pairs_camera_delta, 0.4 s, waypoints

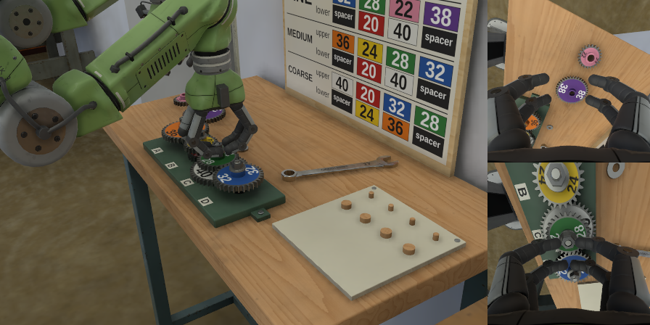R -39 -16 897, 7 88 47, 93 -22 29, 18, tips 18 -17 131, 18 17 131, -18 9 128, -18 -9 128. L -160 -214 1194, 7 88 47, 64 -40 65, 55, tips 18 35 135, 18 -36 135, -18 -35 135, -18 35 135. Base. Camera 466, -7 -88 -47

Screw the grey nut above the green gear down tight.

R: position x=+10 y=-7 z=+11 rotation rx=-4.0 ry=-50.3 rz=-26.6 grip=+5 thumb thumb_x=+0 thumb_y=-2 thumb_z=-1 index index_x=+0 index_y=+3 index_z=-1 middle middle_x=+0 middle_y=+8 middle_z=+1 ring ring_x=+0 ring_y=-9 ring_z=+1 | L: position x=+0 y=+0 z=+0 rotation rx=+0.0 ry=+0.0 rz=+0.0 grip=+1 thumb thumb_x=+0 thumb_y=+0 thumb_z=+0 index index_x=+0 index_y=+0 index_z=+1 middle middle_x=+0 middle_y=+0 middle_z=+0 ring ring_x=+0 ring_y=+0 ring_z=+0 | base forward=+0 left=+0 turn_left=+0.0
